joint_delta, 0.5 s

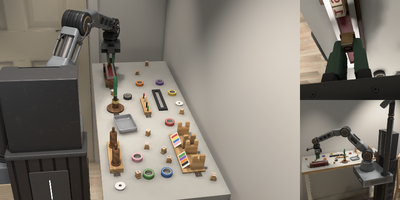R joints 27 38 77 0 65 -27, 542 -248 954, 0 0 -100, 0 -100 0, 14. Torso joints 462. Base. Camera -1121 -161 1729, 84 -15 -52, -15 -99 5

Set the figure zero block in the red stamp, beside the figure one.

R486525472504501499486
